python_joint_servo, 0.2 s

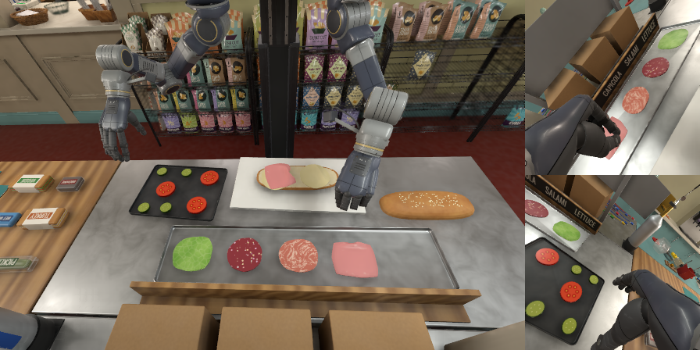R joints 95 52 -61 111 57 -88 1, 400 -434 156, 0 0 -100, 100 -9 0, 96, tips 15 -12 123, 21 106 124, 4 106 125, -13 107 122, -28 104 102. L joints 30 48 -43 87 39 -82 -4, 586 154 123, 2 -1 -100, -89 46 -2, 0, tips 13 -39 124, 18 -49 125, 6 -44 71, -10 -40 63, -21 -39 57. Torso joints 536. Base. Camera 941 6 617, -67 -7 -74, -5 100 -5
right.servo_j([1.657, 0.903, -1.073, 1.941, 0.995, -1.534, 0.011])
right.gripper.move(0.096)
right.move_thumb(0.015, -0.012, 0.123)
right.move_index(0.021, 0.106, 0.124)
right.move_middle(0.004, 0.106, 0.125)
right.move_ring(-0.013, 0.107, 0.122)
right.move_little(-0.028, 0.104, 0.102)
left.servo_j([0.520, 0.835, -0.753, 1.516, 0.677, -1.429, -0.076])
left.gripper.move(0.000)
left.move_thumb(0.013, -0.039, 0.124)
left.move_index(0.018, -0.049, 0.125)
left.move_middle(0.006, -0.044, 0.071)
left.move_ring(-0.010, -0.040, 0.063)
left.move_little(-0.021, -0.039, 0.057)
torso.move(0.536)
base.move(0.000, 0.000, 0.000)

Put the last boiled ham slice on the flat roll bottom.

left.servo_j([0.512, 0.844, -0.748, 1.499, 0.669, -1.428, -0.058])
left.move_thumb(0.014, -0.041, 0.123)
left.move_index(0.019, -0.052, 0.126)
left.move_ring(-0.010, -0.041, 0.063)
